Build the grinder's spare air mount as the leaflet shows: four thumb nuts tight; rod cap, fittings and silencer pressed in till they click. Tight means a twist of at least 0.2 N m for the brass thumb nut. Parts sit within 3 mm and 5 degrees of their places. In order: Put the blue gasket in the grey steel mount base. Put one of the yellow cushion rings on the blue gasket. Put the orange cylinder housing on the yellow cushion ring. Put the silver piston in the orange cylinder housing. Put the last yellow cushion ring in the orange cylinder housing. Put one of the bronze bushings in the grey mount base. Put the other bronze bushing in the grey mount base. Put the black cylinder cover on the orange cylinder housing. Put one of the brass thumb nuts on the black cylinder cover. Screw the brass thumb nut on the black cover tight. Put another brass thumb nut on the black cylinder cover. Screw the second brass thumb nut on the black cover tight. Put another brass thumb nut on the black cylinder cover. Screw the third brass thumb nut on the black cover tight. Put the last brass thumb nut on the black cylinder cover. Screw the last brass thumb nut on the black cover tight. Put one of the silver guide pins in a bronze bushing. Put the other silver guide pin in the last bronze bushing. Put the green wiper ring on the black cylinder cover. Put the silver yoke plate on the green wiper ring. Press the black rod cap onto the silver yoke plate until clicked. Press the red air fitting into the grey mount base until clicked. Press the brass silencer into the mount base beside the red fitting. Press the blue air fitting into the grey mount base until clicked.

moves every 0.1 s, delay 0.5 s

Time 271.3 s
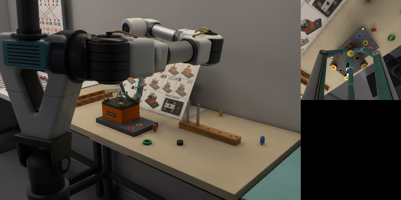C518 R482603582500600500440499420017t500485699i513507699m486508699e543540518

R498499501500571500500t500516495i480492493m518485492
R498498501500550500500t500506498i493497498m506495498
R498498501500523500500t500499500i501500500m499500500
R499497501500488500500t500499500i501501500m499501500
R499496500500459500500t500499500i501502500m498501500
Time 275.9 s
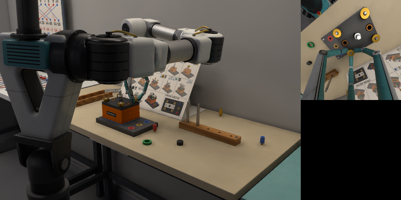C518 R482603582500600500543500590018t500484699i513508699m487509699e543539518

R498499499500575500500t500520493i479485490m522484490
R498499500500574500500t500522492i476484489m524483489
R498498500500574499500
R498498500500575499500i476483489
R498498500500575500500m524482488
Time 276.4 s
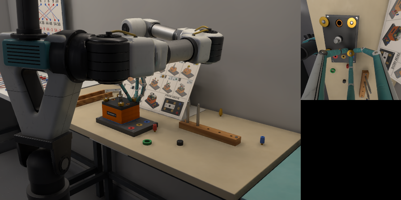C518 R482603582500600500599500512018t500484699i513508699m487508699e543539518

R499498500500575500500
R499498500500575500500e501500499
R498499500500575500500
R498498500500575499500
R499498500500575500500
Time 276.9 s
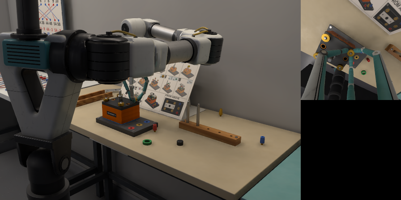C518 R482603582500600500562500422018t500485699i513508699m487509699e542540518

R499498500500574500500i476482488m523481488
R499499500500574500500
R499499500500575500500
R499499500500575499500
R499498500500575500500
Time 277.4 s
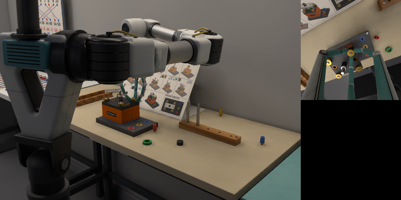C518 R482603582500600500466500406018t500485699i513508699m487509699e542540518

R499498500500575500500m522481489
R499498500500575500500e502501498
R499498500500571500500t500516494i482487492m516485492
R499498500500550500500t500506499i494495498m506495498
R499497499500523500500t500499500i501500500m500501500
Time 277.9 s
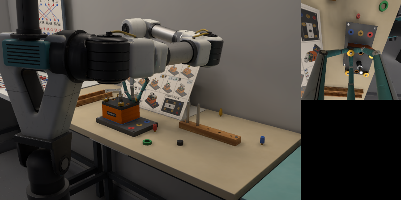C518 R482603582500600500402500479018t500485699i513508699m487508699e542541518

R499497499500487500500t500499500i501501500m499501500
R499496499500459500500t500499500i501501500m498501500
R499496499500440500500t500498500i501501500m498500500
R499497499500431500500t500496500i503502500m497502500
R499497499500428500500i503502499
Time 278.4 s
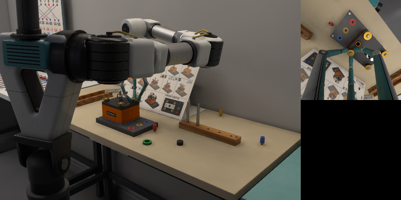C518 R482603582499600500417499556020t500483700i515507700m487509699e543542518

R498498500500427500500m498501500
R498498500500426499500i501500500
R498499500500426499500m499500500
R499499499500426500500m499500500
R499499499500427500500
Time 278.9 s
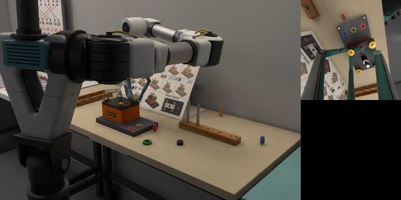C518 R482602582499600500401499487029t500479700i518510699m483511699e543541518

R499499499500427500500m499500500
R498499499501426500500
R498499499500426500500
R499499499500426500500
R499498500500426500500
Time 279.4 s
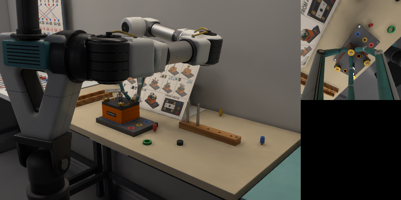C518 R482602582500600499457499410030t500478700i519511699m482510699e542540519

R499498500500427500500e502496498
R499499499500427500500
R499499499500427500500
R498499499500426500500
R498499500500426500500
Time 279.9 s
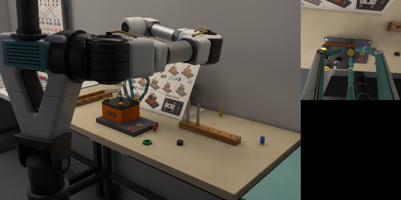C518 R482602582500600500553499415031t500478700i519510699m481511699e542540519

R499500499500426500500
R499500499500426500500
R499501499500426500500
R499501500500427500500
R499502500500427500500
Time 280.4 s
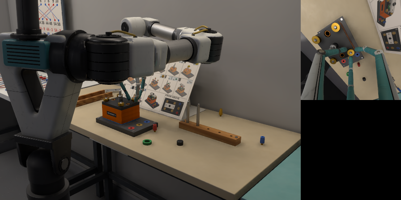C518 R482602582501600500600499499031t500478700i519510699m481511699e542538518

R499502500500430500500t500503500i498499500m502499500
R499501499500447500500t500506500i493496500m507496500
R499500499500466500500i491495500m508495500
Rt500506500i496498500m504498500
Rt500505498i495497498m505498498
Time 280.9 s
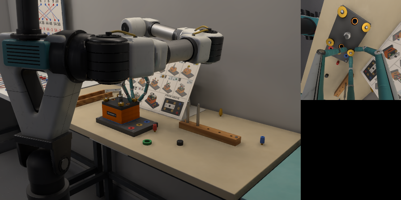C518 R482603582500600501554499584031t500478700i519510699m481511699e543539518

Rt500513495i486491494m515492494
Rt500520492i477486489m525487489
Rt500521492i475485488m526485488
hold
R499498500500504500500
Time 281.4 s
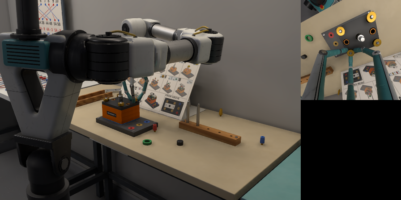C518 R482603582500600501509499600021t500483700i514508700m485508700e543539518

R499498500500523500500
R499498500500544500500
R499498500500561500500i474488489
R498498500500570500500e500498500
R498498500500573500500t500519493i473490488m523483488
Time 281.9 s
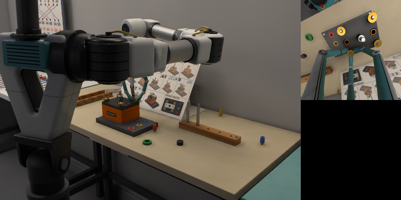C518 R482604582500600501509500600018t500485699i513507699m487508699e543539518

R498498500500574500500
R499499500500574500500
R499498499500575500500
R499498499500575500500
R499498499500575500500
